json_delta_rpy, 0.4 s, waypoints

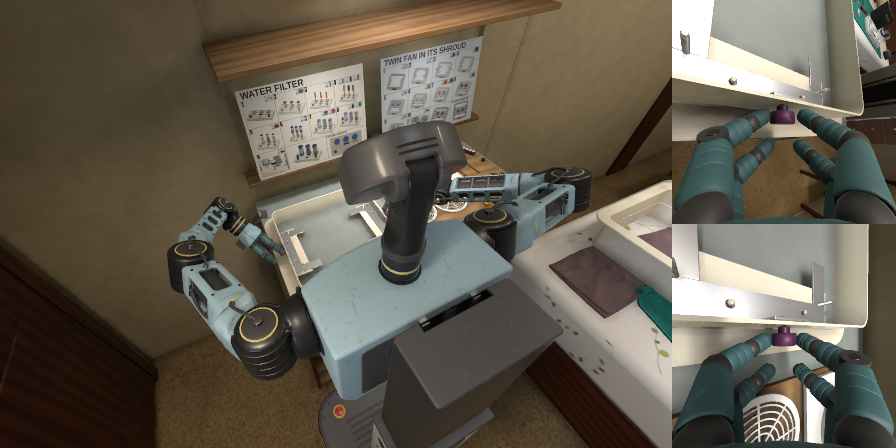R 472 -282 45, 58 34 -74, 79 -4 61, 23, tips 18 -19 132, 19 20 131, -19 18 131, -19 -17 131. L 485 141 45, -54 -52 -67, -79 4 61, 25, tips 19 21 131, 19 -21 132, -19 -18 131, -19 18 131. Base. Camera -188 204 828, 64 -27 -72, -44 -90 -6

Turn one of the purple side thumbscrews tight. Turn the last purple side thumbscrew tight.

{"right": {"position": {"x": -2.0, "y": 1.2, "z": 1.1}, "rotation": {"roll": 0.3, "pitch": 5.5, "yaw": 0.4}, "grip": 0.04, "thumb": {"thumb_x": 0.0, "thumb_y": 13.0, "thumb_z": -5.6}, "index": {"index_x": 0.0, "index_y": -19.4, "index_z": -7.8}, "middle": {"middle_x": 0.0, "middle_y": -17.7, "middle_z": -7.7}, "ring": {"ring_x": 0.0, "ring_y": 17.7, "ring_z": -7.7}}, "left": {"position": {"x": -0.7, "y": -0.1, "z": -1.3}, "rotation": {"roll": 0.6, "pitch": -5.7, "yaw": -0.1}, "grip": 0.04, "thumb": {"thumb_x": 0.0, "thumb_y": -12.1, "thumb_z": -4.1}, "index": {"index_x": 0.0, "index_y": 18.7, "index_z": -6.9}, "middle": {"middle_x": 0.0, "middle_y": 17.2, "middle_z": -7.1}, "ring": {"ring_x": 0.0, "ring_y": -16.9, "ring_z": -7.2}}, "base": {"forward": 0.0, "left": 0.1, "turn_left": 0.0}}
